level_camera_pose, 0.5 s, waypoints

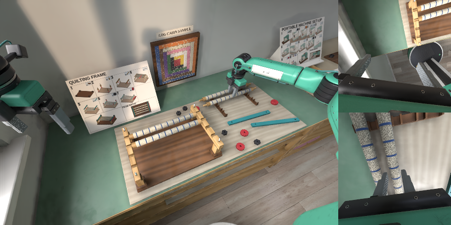R 349 650 724, 0 100 0, 38 0 -93, 31. L -308 283 218, -1 100 0, 100 1 -6, 110. Base. Camera 709, -4 75 67, 100 5 0
R587663431500600500538500407031 L423571305499600500600501494110 B500500500

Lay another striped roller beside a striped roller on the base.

R587669431500600500537500407031
